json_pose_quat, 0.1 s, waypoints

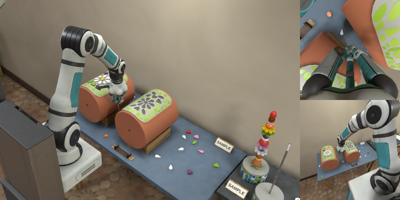R 543 176 190, 13 11 -99, 99 -1 13, 0, tips 0 -8 148, 7 -5 151, 6 3 149, -3 5 150, -6 -3 146. Base. Camera -465 -842 1298, 62 49 -61, 65 -76 4
{"arm": {"position": [0.543, 0.176, 0.190], "rotation": [0.010, 0.704, 0.705, 0.085], "gripper": 0.000, "thumb": [0.000, -0.008, 0.148], "index": [0.007, -0.005, 0.151], "middle": [0.006, 0.003, 0.149], "ring": [-0.003, 0.005, 0.150], "little": [-0.006, -0.003, 0.146]}, "base": [0.000, 0.000, 0.000]}

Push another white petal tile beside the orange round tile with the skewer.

{"arm": {"position": [0.543, 0.176, 0.197], "gripper": 0.011, "thumb": [0.002, 0.007, 0.138], "index": [-0.009, 0.004, 0.141], "middle": [-0.007, -0.016, 0.134], "ring": [0.004, -0.016, 0.138], "little": [0.009, 0.003, 0.136]}, "base": [0.000, -0.001, 0.000]}
